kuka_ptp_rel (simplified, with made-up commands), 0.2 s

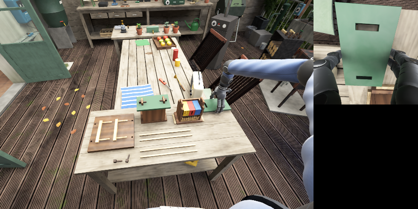R joints 83 48 -115 65 -60 8 -70, 850 -579 26, 0 0 -100, -100 0 0, 125, tips 0 -75 177, 15 72 179, -15 72 178. Torso joints 828. Base. Camera 137 -18 863, 67 -7 -73, -11 -99 0

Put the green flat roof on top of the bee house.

PTP_REL {A1 0.53, A2 0.37, A3 0.11, A4 0.71, A5 -0.49, A6 -0.17, A7 0.16}
GRIP(109.2)
SET_thumb({thumb_x 0.0, thumb_y 4.1, thumb_z 0.1})
SET_index({index_x 0.0, index_y -3.4, index_z 0.1})
SET_middle({middle_x 0.0, middle_y -3.3, middle_z 0.0})
